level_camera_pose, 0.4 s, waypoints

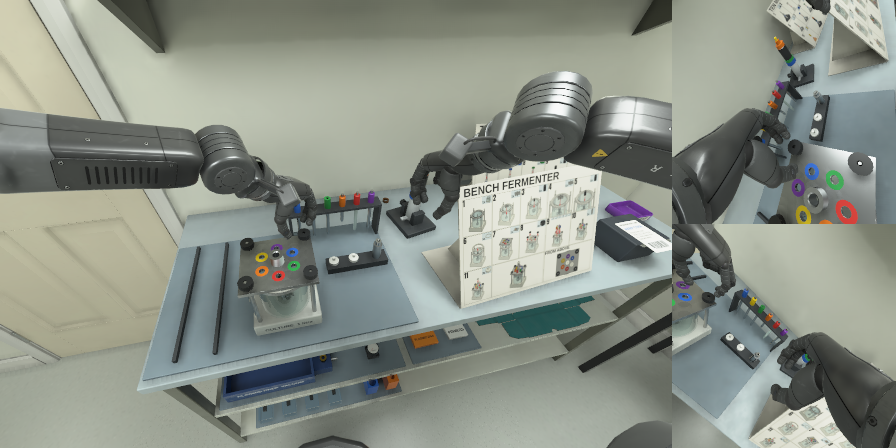R 174 308 381, 0 100 0, -40 0 91, 33, tips 15 24 124, 24 72 125, 7 71 125, -10 40 65, -21 39 59. L -78 379 398, 0 100 1, -60 0 -80, 40, tips 15 -20 124, 24 -74 126, 6 -74 125, -10 -40 66, -21 -39 59. Base. Head -13 41. Camera 1402, 0 68 73, 100 0 0
R544577345500600500460500591033t500500500i500500500m500500500r500500500l500500500 L480595350500600501440500420040t500500500i500500500m500500500r500500500l500500500 B500500500 E500500

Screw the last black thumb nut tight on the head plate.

R524582348500600500441500581025t500507499i500495500m500496499r500500499 L465590342500600500457500410040r500499499l499500499 E501500
